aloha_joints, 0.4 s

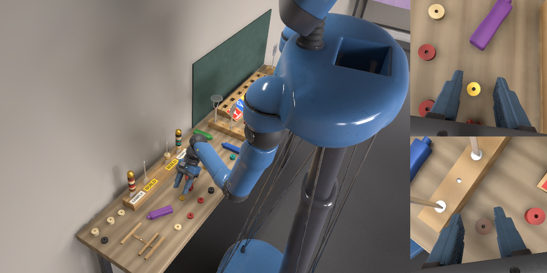R joints 74 7 86 29 -101 76, 282 -541 76, 42 27 -87, 55 -84 0, 41. L joints -42 10 81 -28 -104 -69, 428 44 76, 15 48 -86, 96 -29 0, 42. Torso joints 782. Base. Camera -54 1046 1296, 27 -72 -64, -93 -38 3
[-0.727, 0.182, 1.420, -0.493, -1.808, -1.205, 0.44, 1.296, 0.124, 1.497, 0.504, -1.763, 1.329, 0.43, 0.782, 0.000, 0.000, 0.000]

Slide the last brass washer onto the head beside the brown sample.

[-0.727, 0.196, 1.274, -0.481, -1.691, -1.142, 0.44, 1.298, 0.146, 1.342, 0.494, -1.646, 1.261, 0.43, 0.782, 0.000, 0.000, 0.000]
